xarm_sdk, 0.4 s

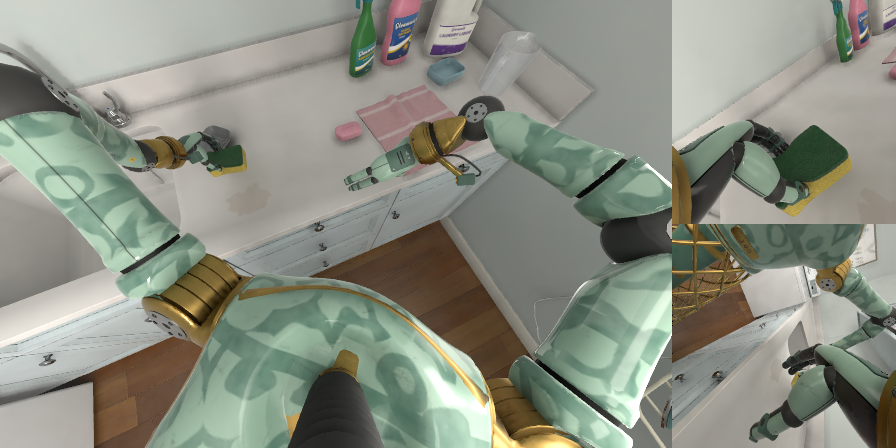R 382 54 181, 26 35 -90, -73 69 6, 76, tips 13 -5 104, 18 84 105, 3 84 105. L 361 455 88, 24 -22 -95, -85 -52 -9, 45, tips 13 -10 105, 18 -68 105, 4 -68 105. Camera 111 25 563, 36 14 -92, 36 -93 0
right.set_servo_cartesian([381.6, 53.6, 181.0, 176.2, 25.8, -135.0])
right.set_gripper_position(807)
right.move_thumb(12.7, -5.4, 104.4)
right.move_index(17.6, 83.6, 105.2)
right.move_middle(3.4, 83.8, 105.0)
left.set_servo_cartesian([360.9, 454.6, 88.3, -174.5, -18.1, -60.3])
left.set_gripper_position(478)
left.move_thumb(13.1, -10.3, 104.7)
left.move_index(17.9, -68.4, 105.2)
left.move_middle(3.8, -68.0, 105.4)

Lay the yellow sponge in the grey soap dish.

right.set_servo_cartesian([382.0, 54.1, 180.6, 176.2, 25.8, -135.0])
right.set_gripper_position(811)
right.move_thumb(13.2, -5.7, 104.0)
right.move_index(17.5, 83.9, 105.6)
right.move_middle(3.5, 83.7, 105.3)
left.set_servo_cartesian([370.2, 471.2, 89.1, -174.7, -17.8, -52.1])
left.set_gripper_position(334)
left.move_thumb(13.2, -14.1, 104.5)
left.move_index(17.9, -66.6, 105.0)
left.move_middle(3.8, -66.0, 105.3)
